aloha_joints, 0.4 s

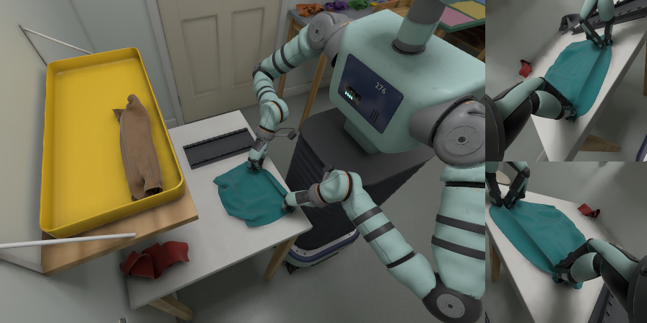R joints 25 42 -50 133 42 -90 80, 349 -79 14, -5 13 -99, 93 37 0, 0, tips 13 32 105, 21 40 105, 3 42 105. L joints 37 52 -69 139 36 -89 100, 319 90 14, -4 -13 -99, -94 33 0, 0, tips 13 -33 106, 14 -45 106, 4 -41 104. Torso joints 227. Base. Camera 613 335 709, -26 -53 -80, -91 41 3
[0.642, 0.907, -1.197, 2.429, 0.635, -1.545, 1.754, 0.00, 0.013, -0.033, 0.106, 0.014, -0.045, 0.106, 0.004, -0.041, 0.104, 0.443, 0.728, -0.881, 2.326, 0.740, -1.568, 1.392, 0.00, 0.013, 0.032, 0.105, 0.021, 0.040, 0.105, 0.003, 0.042, 0.105, 0.227, 0.000, 0.000, 0.000]

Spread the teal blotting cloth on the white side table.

[0.661, 0.913, -1.177, 2.449, 0.681, -1.574, 1.761, 0.00, 0.014, -0.053, 0.098, 0.016, -0.031, 0.101, 0.004, -0.037, 0.102, 0.457, 0.733, -0.864, 2.345, 0.778, -1.601, 1.404, 0.00, 0.015, 0.050, 0.098, 0.016, 0.030, 0.101, 0.004, 0.038, 0.102, 0.226, 0.000, 0.000, 0.000]
